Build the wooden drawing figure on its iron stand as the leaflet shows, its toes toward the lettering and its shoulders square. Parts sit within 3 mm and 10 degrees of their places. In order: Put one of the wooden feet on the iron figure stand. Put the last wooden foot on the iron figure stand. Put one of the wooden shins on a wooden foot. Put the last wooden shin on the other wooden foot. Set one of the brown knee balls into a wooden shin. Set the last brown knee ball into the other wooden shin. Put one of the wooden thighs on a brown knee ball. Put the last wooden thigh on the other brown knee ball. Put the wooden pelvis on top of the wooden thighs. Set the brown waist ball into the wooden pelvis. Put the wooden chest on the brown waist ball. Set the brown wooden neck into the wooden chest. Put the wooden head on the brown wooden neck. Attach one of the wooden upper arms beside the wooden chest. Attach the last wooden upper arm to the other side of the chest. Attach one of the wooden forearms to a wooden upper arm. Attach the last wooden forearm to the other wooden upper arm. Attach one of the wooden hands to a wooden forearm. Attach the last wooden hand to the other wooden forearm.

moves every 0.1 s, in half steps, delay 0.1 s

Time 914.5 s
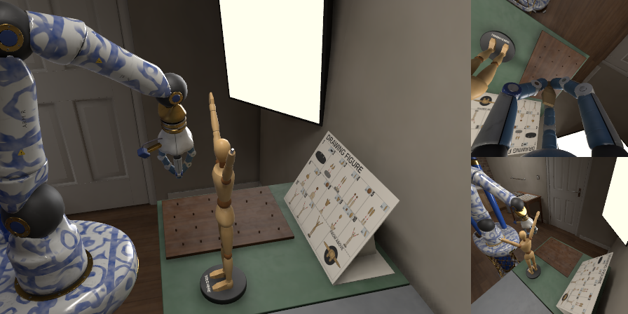C529 R460626462495597525481474595008t500488645i510505645m489506645e404528406

R501420436510500504500
R501420433510500504500i486495492
R503420435510500504500
R507420433509500505500
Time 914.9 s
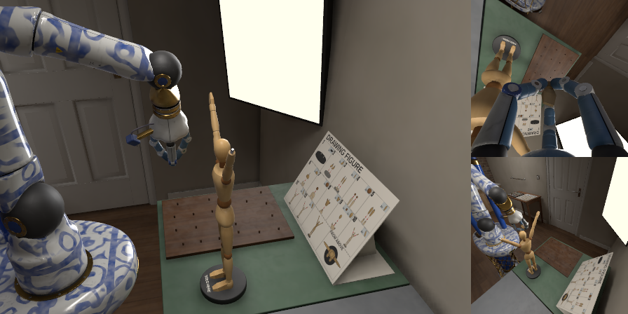C529 R460608448493594533482467592008t500488645i510505645m489506645e388528407

R511422432509498505500
R518426430510498504500
R527428429510500504500
R535434429509500505500
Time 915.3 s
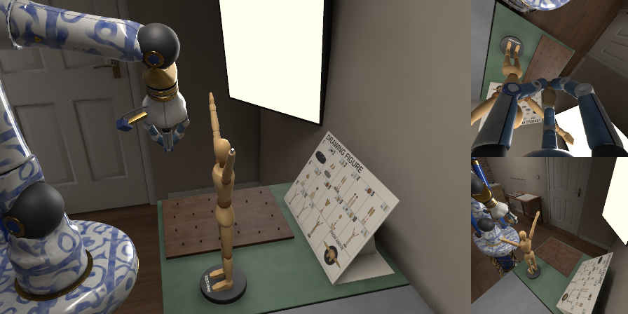C529 R462591433491591540482459590008t500488645i510505645m489506645e386528407

R545442430509500505500
R555448431510500504500
R565454432510500504500
R574466435510500504500
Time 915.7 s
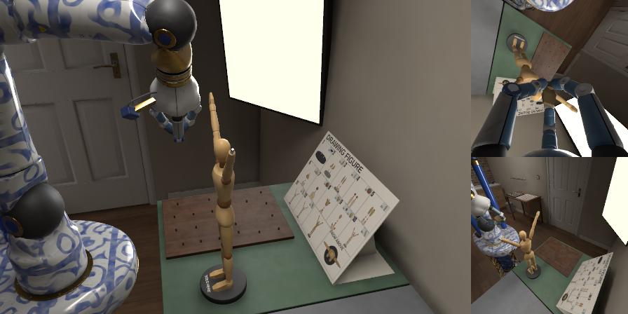C529 R472577418489588546483452586008t500488645i510505645m489506645e398527402

R581474438511500502500
R583482445509500502500
R579492453506500503500
R562510470
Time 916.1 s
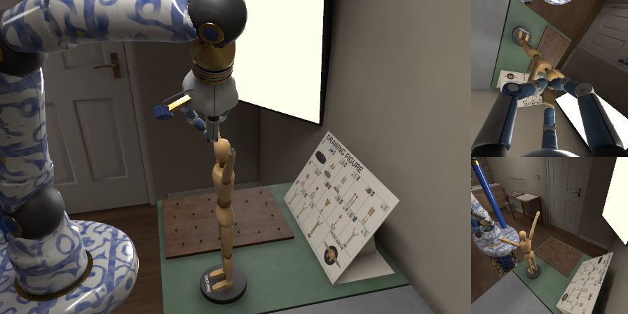C529 R488570405487584552484446583008t500488645i510505645m489506645e419530393

R543526488503502500500
R520532508
R506532517
R500520511
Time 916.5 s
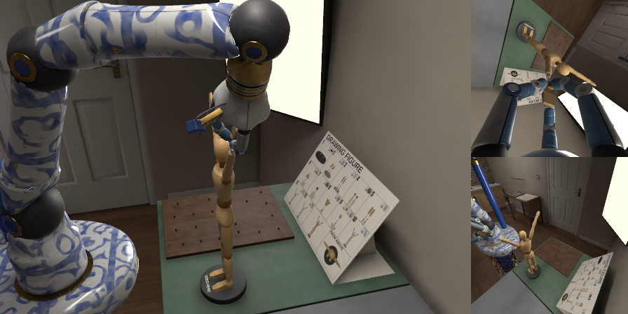C529 R498575402486583554485444582008t500488645i510505645m489506645e429534389

hold
hold
hold
hold
hold
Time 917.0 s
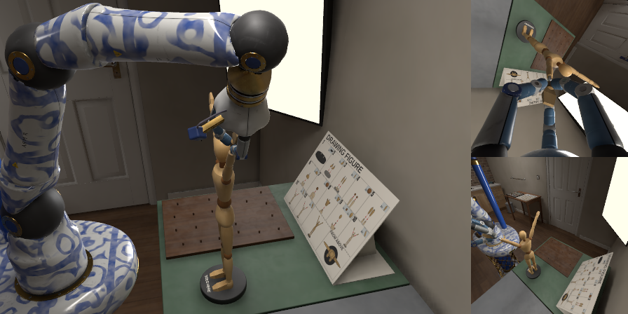C529 R498578404486583554485444582008t500488645i510505645m489506645e428534390

hold
R499502501
R499504504499502501500
R499506507500504503500
R499506507500506503500
R497508506
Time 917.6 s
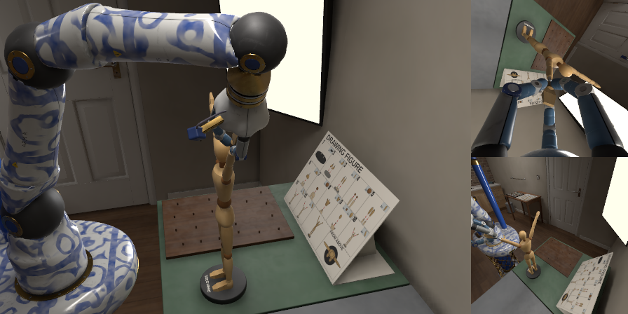C529 R498578405486583554487444582008t500488645i510505645m489506645e428534390

R497508506
R497508506
R499506504
R499504504
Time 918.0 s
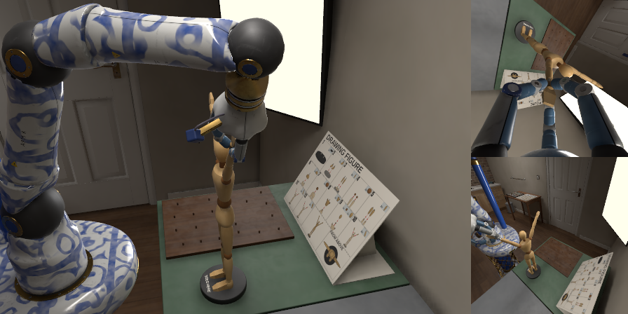C529 R498580406487583554489444582008t500488645i510505645m489506645e427533391

R500506503
R500506503
R499504504
hold
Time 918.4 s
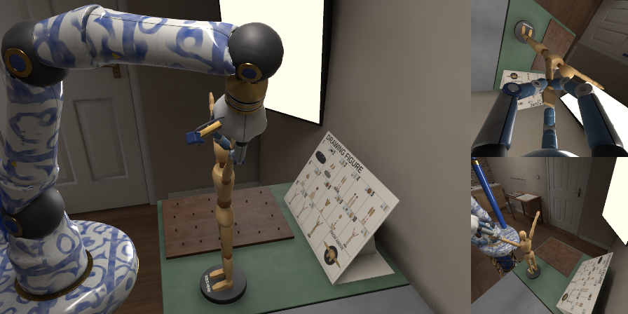C529 R498582407487583554489444582008t500488645i510505645m489506645e426533391

hold
R500500500
hold
hold
R500502500
